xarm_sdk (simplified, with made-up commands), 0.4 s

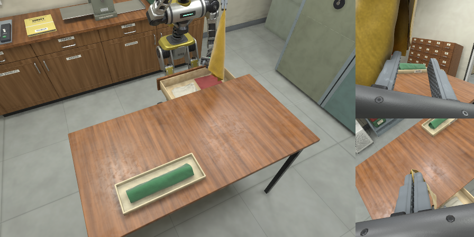R 509 -3 1348, 68 -35 -64, -46 -89 0, 2. L 477 -37 985, 71 -60 36, -65 -76 0, 41. Base. Camera 1465 -711 1845, -59 28 -76, 42 91 1
right.set_servo_cartesian([509.2, -3.0, 1347.8, -179.9, -49.9, -27.5])
right.set_gripper_position(14)
left.set_servo_cartesian([476.7, -36.7, 984.5, -0.4, -69.0, 140.2])
left.set_gripper_position(315)
base.move(0.0, 0.0, 0.0)

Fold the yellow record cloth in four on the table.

right.set_servo_cartesian([509.1, -3.0, 1347.9, -179.9, -50.0, -27.6])
right.set_gripper_position(2)
left.set_servo_cartesian([476.3, -33.9, 992.1, -0.4, -69.0, 140.2])
